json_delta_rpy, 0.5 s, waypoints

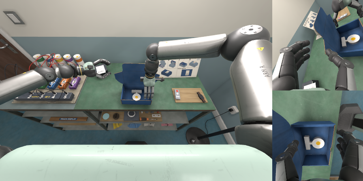R 525 -83 131, 0 0 -100, -100 -3 0, 112, tips 0 -65 145, 23 65 147, 0 65 147, -23 65 147. L 606 192 263, 45 -84 -30, -70 -12 -71, 44, tips 0 32 145, 23 -30 146, 0 -30 147, -23 -30 147. Base. Head 0 54. Camera 128 2 679, 58 0 -82, 0 -100 0

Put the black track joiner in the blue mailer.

{"right": {"position": {"x": -0.1, "y": -188.6, "z": -6.4}, "rotation": {"roll": -0.2, "pitch": -0.1, "yaw": 4.3}, "grip": 0.98, "thumb": {"thumb_x": 0.0, "thumb_y": -6.8, "thumb_z": -0.1}, "index": {"index_x": 0.0, "index_y": 4.2, "index_z": 0.0}, "middle": {"middle_x": 0.0, "middle_y": 4.5, "middle_z": 0.0}, "ring": {"ring_x": 0.0, "ring_y": 4.9, "ring_z": 0.0}}, "left": {"position": {"x": 0.1, "y": -0.8, "z": -0.1}, "thumb": {"thumb_x": 0.0, "thumb_y": 0.1, "thumb_z": -0.1}, "index": {"index_x": 0.0, "index_y": -0.1, "index_z": -0.1}, "middle": {"middle_x": 0.0, "middle_y": -0.1, "middle_z": -0.1}, "ring": {"ring_x": 0.0, "ring_y": -0.1, "ring_z": -0.1}}, "base": {"forward": -0.1, "left": 0.1, "turn_left": 0.0}}
